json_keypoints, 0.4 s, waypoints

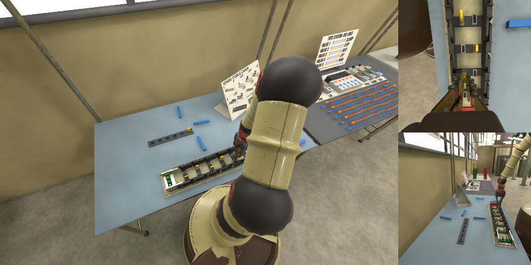R 261 -298 899, 0 0 -100, 97 -24 0, 5. Base. Camera 33 145 1732, 48 -35 -81, -59 -81 0
{"arm": {"points": [261.5, -298.5, 1019.4, 249.1, -295.3, 899.4, 273.5, -301.1, 899.4]}, "base": [0.0, 0.0, 0.000]}

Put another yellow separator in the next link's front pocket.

{"arm": {"points": [260.2, -297.2, 1013.4, 250.0, -294.7, 893.5, 269.4, -299.4, 893.4]}, "base": [0.4, -0.2, 0.000]}
